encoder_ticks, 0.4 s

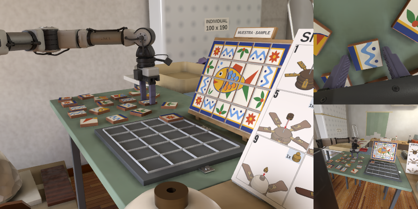R joints -38 88 90 89 -88 -90 -43, 797 -70 18, 0 0 -100, -16 -99 0, 60. Torso joints 614. Base. Camera 181 -928 285, 59 77 -26, 79 -62 -4
1621,3054,3076,3066,1045,1028,1560,60,614,0,0,2048

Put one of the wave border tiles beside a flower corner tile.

1621,3053,3076,3066,1046,1028,1561,47,614,0,0,2048
